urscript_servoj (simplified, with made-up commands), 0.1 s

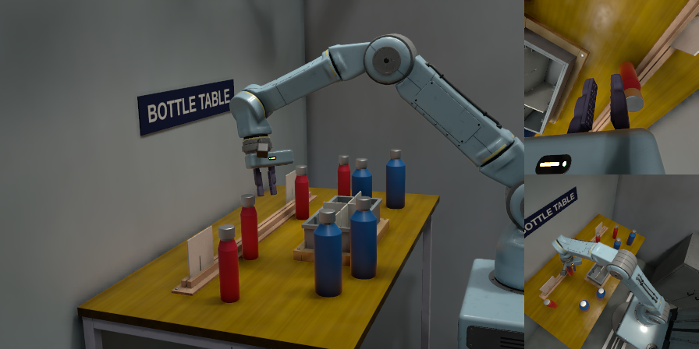R joints -4 40 -1 74 -14 91 19, 627 70 171, -18 19 -96, 73 68 0, 19. Torso joints 540. Base. Camera 79 1335 515, 39 -90 -22, -92 -39 -4
servoj([-0.0660, 0.7045, -0.0191, 1.2941, -0.2470, 1.5819, 0.3252])
rq_move(188)
set_torso([0.540])
set_base([0.000, 0.000, 0.0000])

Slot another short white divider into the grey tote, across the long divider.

servoj([-0.1329, 0.7503, -0.0545, 1.2040, -0.1917, 1.5770, 0.5205])
